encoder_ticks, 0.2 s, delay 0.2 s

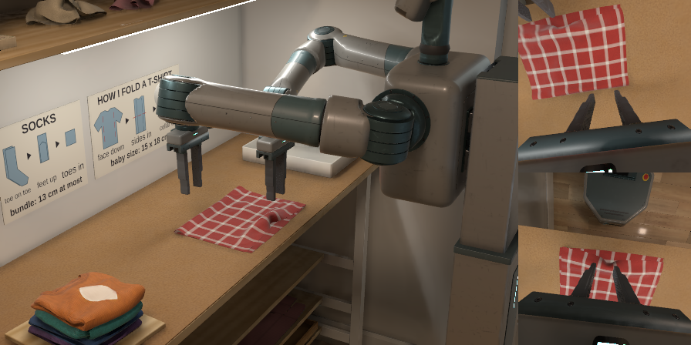R joints 94 22 -104 120 -94 77 -81, 471 -44 90, 0 0 -100, 1 100 0, 41. L joints 96 17 -107 81 -80 76 -119, 671 65 109, -3 0 -100, 1 100 0, 47. Torso joints 695. Base. Camera -404 1580 892, 46 -81 -37, -87 -49 -1
3112,2301,861,3415,978,2927,1123,41,3146,2245,825,2965,1139,2916,689,47,695,0,0,2048

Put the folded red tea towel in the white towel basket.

3079,2275,848,3355,952,2913,1097,36,3119,2173,835,2874,1159,2935,670,47,695,0,0,2048
